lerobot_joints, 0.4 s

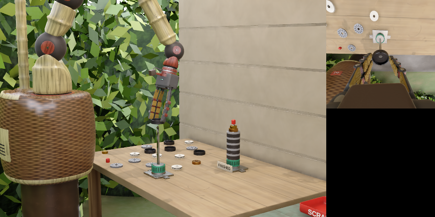R joints 32 22 25 104 -14 43 -23, 384 -274 251, -30 -1 -96, 5 -100 0, 56. Torso joints 446. Base. Camera -653 -1913 581, 54 83 -15, 84 -54 -1
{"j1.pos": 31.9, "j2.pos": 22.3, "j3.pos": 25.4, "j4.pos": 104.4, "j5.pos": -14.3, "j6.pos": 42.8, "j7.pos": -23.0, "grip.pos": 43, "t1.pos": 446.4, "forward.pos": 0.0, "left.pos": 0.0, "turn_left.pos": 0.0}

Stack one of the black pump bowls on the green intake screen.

{"j1.pos": 31.9, "j2.pos": 25.1, "j3.pos": 27.0, "j4.pos": 103.1, "j5.pos": -15.1, "j6.pos": 40.0, "j7.pos": -21.8, "grip.pos": 40, "t1.pos": 446.4, "forward.pos": 0.0, "left.pos": 0.0, "turn_left.pos": 0.0}
